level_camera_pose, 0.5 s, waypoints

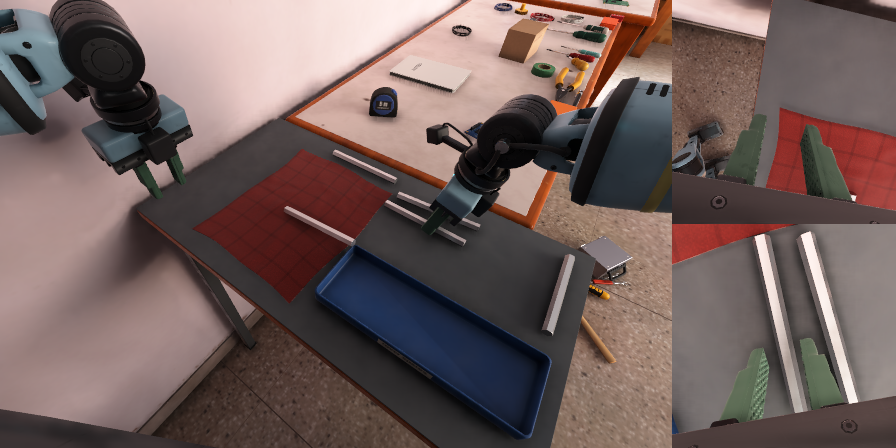R 174 416 356, -21 97 15, 61 1 80, 29. L -267 331 362, -11 99 8, 62 1 79, 31. Base. Head 8 50. Camera 441, 0 77 64, 100 0 0
R543604339479597515561501580029 L433583340489599508562501579031 B500500500 E500500

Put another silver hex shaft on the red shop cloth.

R543607339478596515561502579007
